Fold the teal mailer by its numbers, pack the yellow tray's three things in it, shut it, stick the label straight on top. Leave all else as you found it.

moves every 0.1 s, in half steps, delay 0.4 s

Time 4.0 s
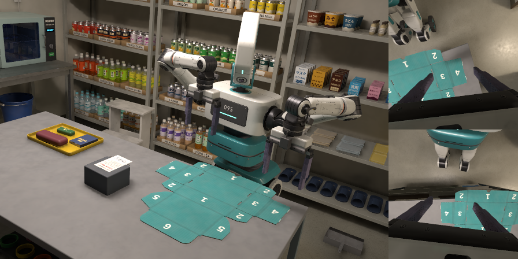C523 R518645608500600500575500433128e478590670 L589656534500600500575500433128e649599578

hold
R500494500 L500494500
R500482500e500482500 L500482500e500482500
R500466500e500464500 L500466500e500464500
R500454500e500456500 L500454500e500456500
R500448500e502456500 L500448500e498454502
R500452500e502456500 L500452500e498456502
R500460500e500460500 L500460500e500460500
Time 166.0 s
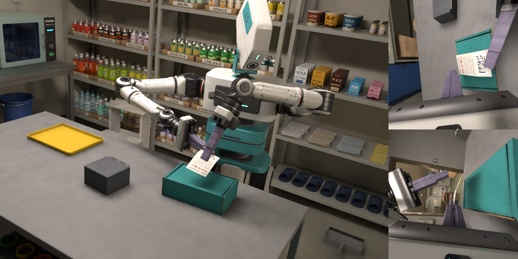C523 R528649551566517427488598513000e433625655 L520640528462586467537547580000e618593566

R500502500 L498504500
R500512500 L486530506
R500520500 L474558512
R500526500 L468572514
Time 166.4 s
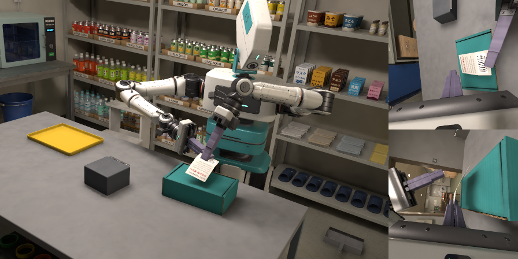C523 R528650551566517427488598512000e433626655 L520640528462586467537547580000e618593566

R500526500500498500500 L472568512
R500526500 L484556508
R500526500 L494544502
R500526500 L500524500
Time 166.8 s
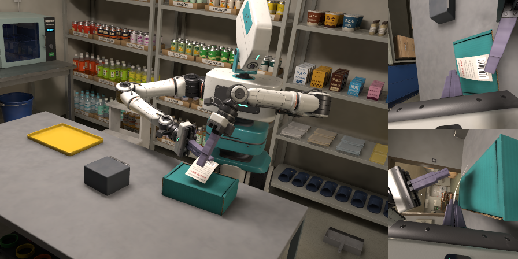C523 R528654551566517427488598513000e433630655 L515651530462586467537547580000e615597565

R500524500 L500510500
R500516500 L500516500
R500504500500500498519 L500526500
R500492500 L502520500e500500500
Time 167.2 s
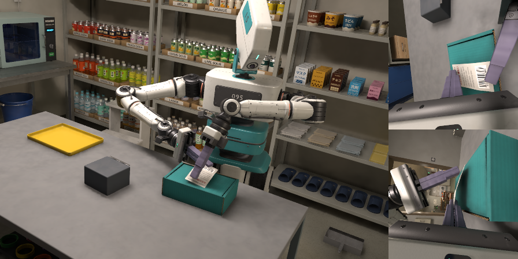C523 R528659551567517428488598512000e434633655 L513660531462586467537547580000e613601564

R500484500 Le500498500
R500488502
hold
hold
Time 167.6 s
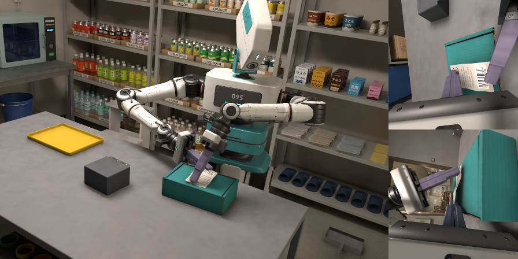C523 R528661551567517428489599512000e434637656 L513663531461586467537548580000e613602563

R500500500
R506500512
R512500526
R516500532
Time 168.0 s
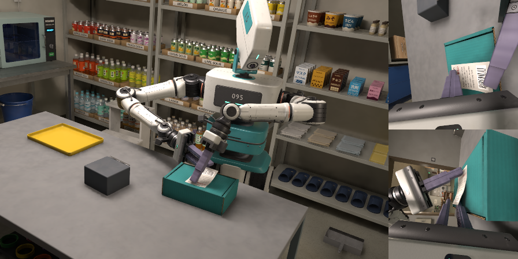C523 R528659551567517428489599512020e434635656 L513663531462586467537548580000e613602563

R514496530 L500504498
R496476524 L500492498
R476456518500500500514 L502480504
R468446516 L514480532
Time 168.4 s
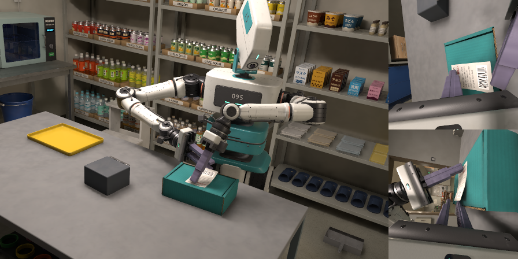C523 R530659556567517428489599512020e433636658 L513663531462586467537548580000e613602563

R466446516500500500540 L525496556
R466448516500500500540 L519514542
R466452516500500500540 L508526514
R478472508 L500522502
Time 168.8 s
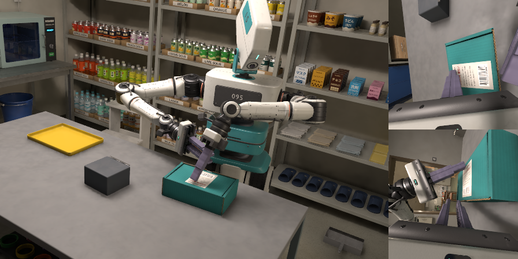C523 R527651561567517427489599512020e431628664 L514660534462586467537547580000e615600564

R492492502 L500506500
L500492500
L502480506
L514482534
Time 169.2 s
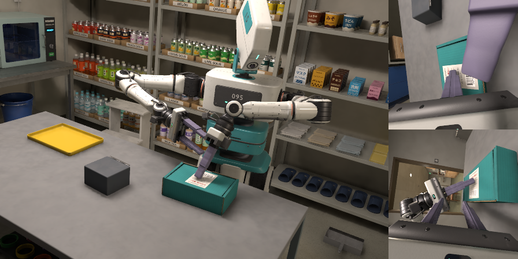C523 R520642564566517427489599512061e429617671 L517663539462586466537548580000e618600563

L527496558
L521514544
L508526516e504502500
L500522500
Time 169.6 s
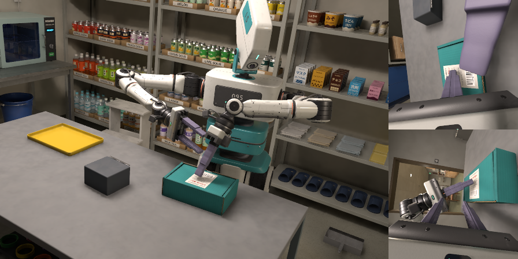C523 R520642564567517427489599512061e429617671 L517661540462586467537547580000e618599564

L498504500
L500482500
L502456498502500500510
L510438488502502502509
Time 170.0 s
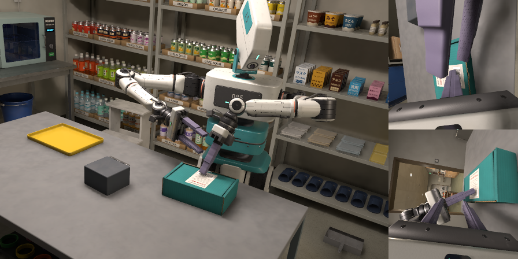C523 R520642564567517427489599512061e429617671 L521664548462586466537548580000e621598564

L522440474502504504526
L537452459506504508500
L547462447508506510533
L553466441508508512500
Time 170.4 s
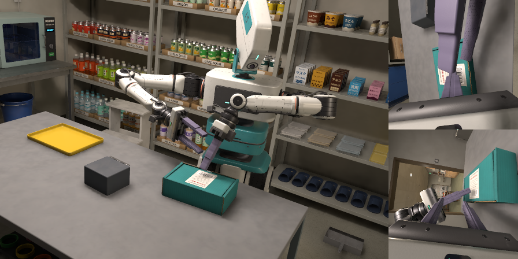C523 R520642564567517427489599512061e429617671 L522656547461586468537547580006e623595565

L555464441508508512520
L553464441508506512500
L549468447508506510500
L530482466504504506500
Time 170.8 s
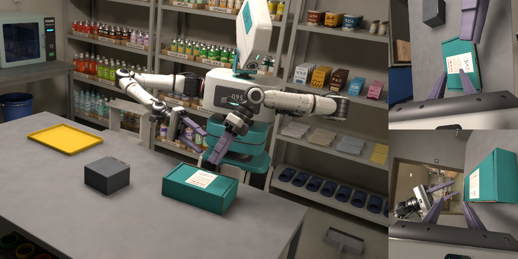C523 R520642564567517427489599512061e429617671 L530647538455585473538546581043e633597566

L510494488
hold
hold
hold
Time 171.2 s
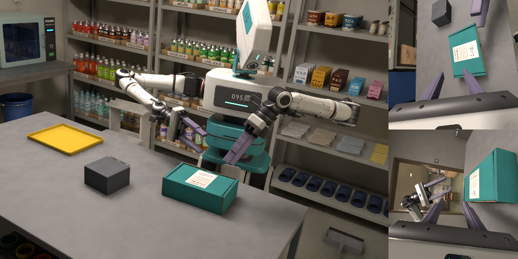C523 R520642564567517427489599512061e429617671 L541640526447582480538544581060e644601567

hold
R486470508 L522478500
R470440514 L544458499e530482516
R464426518e505434546 L556448499
R464428518e507448548 L556448499
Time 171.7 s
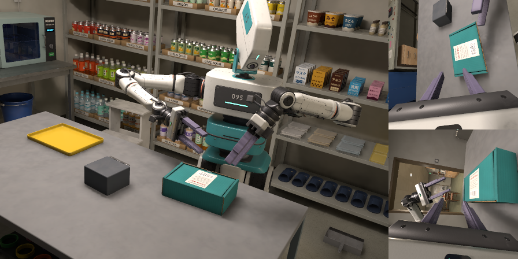C523 R520642564567517427489599512061e429617671 L541640525446582480538544581060e645602567

R470446512e505468540 L542460499
R486474506e504488518
Re502496502 L504498498
hold
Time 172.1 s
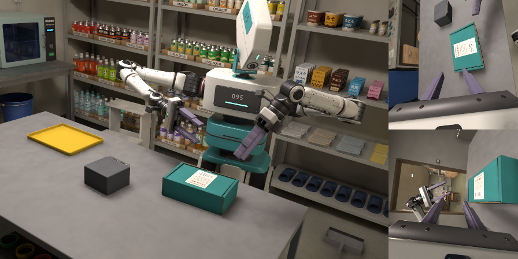C523 R514629567567517427489599512061e430605680 L551631525446582480538545581060e652598571

hold
hold
hold
hold
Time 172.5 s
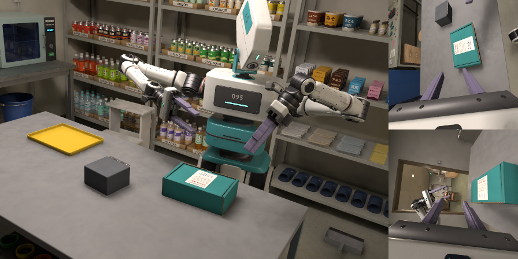C523 R511624568567517427489599513061e430603683 L555627525446582480538544581060e653598572

hold
hold
hold
hold
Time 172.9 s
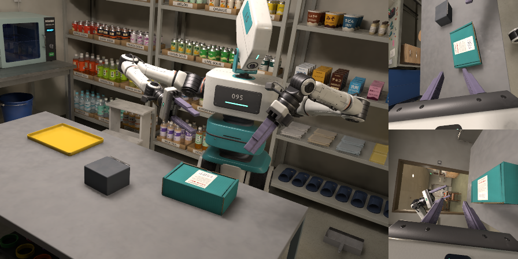C523 R511624568567517427489599512061e430603683 L555627525447582480538544581060e653598572

hold
hold
hold
hold
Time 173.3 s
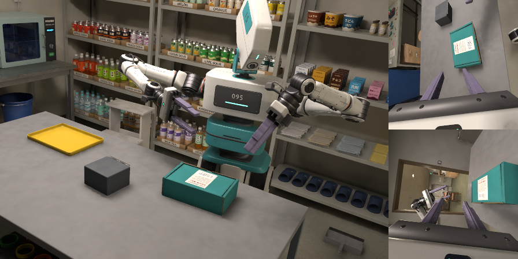C523 R511624568567517427489599512061e430603683 L555627525447582480538544581060e653598572

done
